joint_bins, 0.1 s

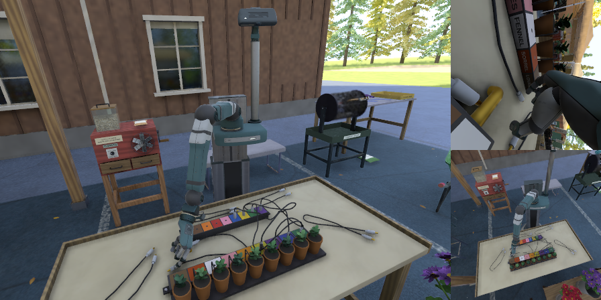R joints 27 75 81 -28 -54, 658 -326 28, 15 -62 -77, 97 23 0, 45, tips 14 5 121, 15 88 123, 6 43 74. Torso joints 792. Base. Camera 1317 -181 712, -93 10 -37, 13 99 -5

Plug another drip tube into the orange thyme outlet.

128 130 126 128 128 120 128 128 128 128 128 128 128 128 128 128 128 128 128
